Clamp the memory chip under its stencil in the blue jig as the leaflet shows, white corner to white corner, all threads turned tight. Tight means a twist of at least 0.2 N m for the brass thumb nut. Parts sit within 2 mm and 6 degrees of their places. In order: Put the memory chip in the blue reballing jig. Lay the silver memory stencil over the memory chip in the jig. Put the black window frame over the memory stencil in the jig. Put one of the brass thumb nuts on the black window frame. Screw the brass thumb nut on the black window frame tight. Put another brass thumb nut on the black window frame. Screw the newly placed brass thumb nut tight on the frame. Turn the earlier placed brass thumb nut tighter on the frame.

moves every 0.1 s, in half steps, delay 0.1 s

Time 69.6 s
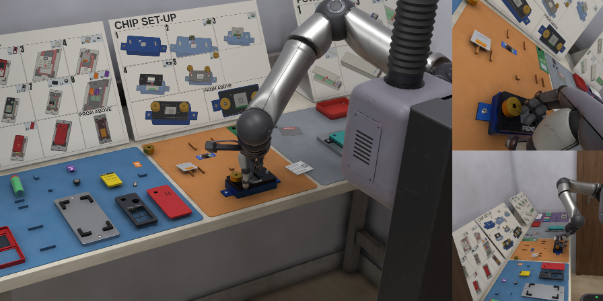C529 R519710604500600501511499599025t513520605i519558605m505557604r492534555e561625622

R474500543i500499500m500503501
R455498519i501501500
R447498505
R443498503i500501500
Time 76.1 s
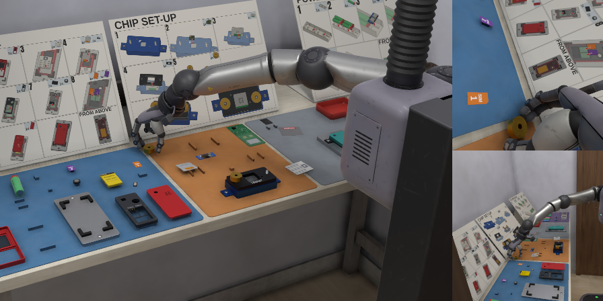C529 R461717644500600500411500546035t513515604i520563605m505563605r492534555e552652617

hold
Rt500504500i500496500m500496500
Rt500505500m500495500
Ri500496500m500495500
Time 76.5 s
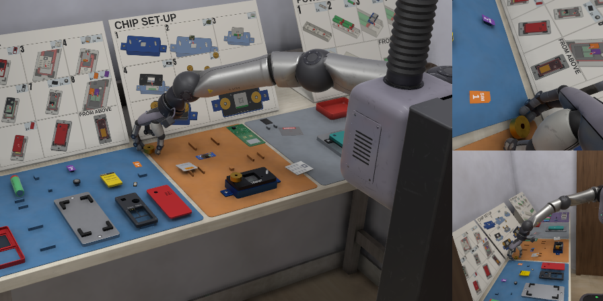C529 R461717645500600500411500546028t513519604i520560605m505560605r492534555e552652616

Rt500504500i500496500m500495500
Ri500496500m500495500
Rt499503500i500496500m500495500
Rt499503500i500496500m500495500
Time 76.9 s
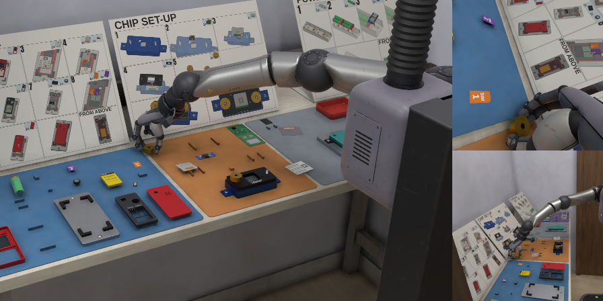C529 R461717645500600500411500546022t513521604i520556605m505555606r492534555e552652616

Rt500499500i500495500m500500499
Rt500502500i500499500m500498499
Rt501507498i500498499m500497498r500500499
Rt501513497i499497498m500494498r500500497
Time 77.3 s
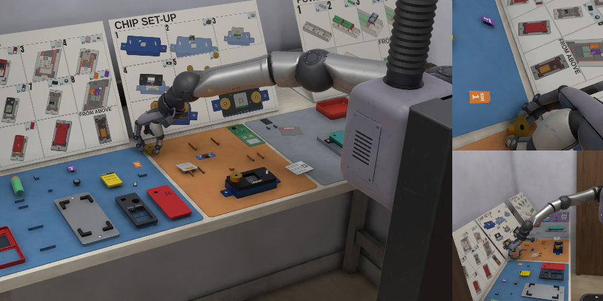C529 R461717645500600500411500546021t513521604i520555605m505554605r492534555e552652616

Rt501510498i499497499m500496499
Rm500495499
Ri500496499r500500498
Rr500500498
Rr500500498
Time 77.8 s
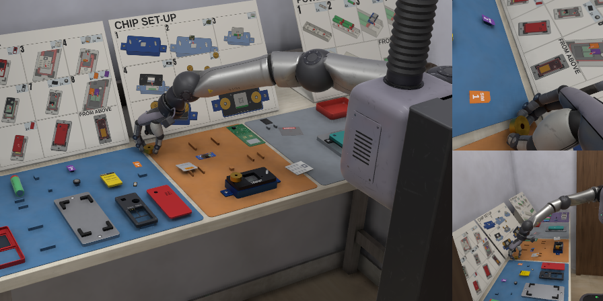C529 R461717645500600500411500546019t513522604i520555605m505554605r492534551e552652616

hold
Rr500500498
hold
R500494498
R500486498m500495498r500501498
R500480498
